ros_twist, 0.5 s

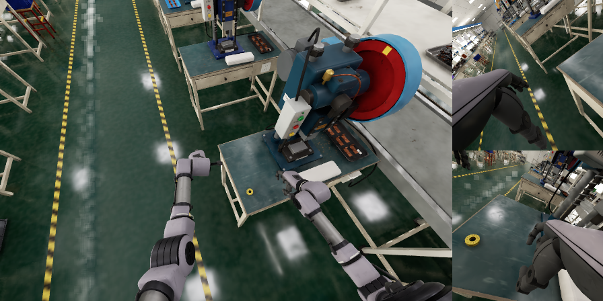R 379 -376 83, 4 20 -98, 98 -18 0, 29, tips 15 16 109, 24 76 110, 5 44 74, -11 40 66, -27 38 60. L 621 -43 99, 0 0 -100, -100 0 0, 96, tips 15 12 123, 26 -105 124, 5 -106 125, -16 -106 122, -40 -102 103. Camera 222 -23 923, 46 -17 -87, -35 -94 0

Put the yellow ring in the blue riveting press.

right_twist: {linear: {x: 0.029, y: 0.138, z: -0.046}, angular: {x: 0.33, y: -0.03, z: -0.29}}
right_gripper: {position: 0.026}
right_thumb: {thumb_x: 0.000, thumb_y: 0.000, thumb_z: 0.000}
right_index: {index_x: 0.000, index_y: 0.000, index_z: 0.000}
right_middle: {middle_x: 0.000, middle_y: 0.000, middle_z: 0.000}
right_ring: {ring_x: 0.000, ring_y: 0.000, ring_z: 0.000}
right_little: {little_x: 0.000, little_y: 0.000, little_z: 0.000}
left_twist: {linear: {x: 0.000, y: 0.000, z: 0.000}, angular: {x: 0.00, y: 0.00, z: 0.00}}
left_gripper: {position: 0.096}
left_thumb: {thumb_x: 0.000, thumb_y: 0.000, thumb_z: 0.000}
left_index: {index_x: 0.000, index_y: 0.000, index_z: 0.000}
left_middle: {middle_x: 0.000, middle_y: 0.000, middle_z: 0.000}
left_ring: {ring_x: 0.000, ring_y: 0.000, ring_z: 0.000}
left_little: {little_x: 0.000, little_y: 0.000, little_z: 0.000}
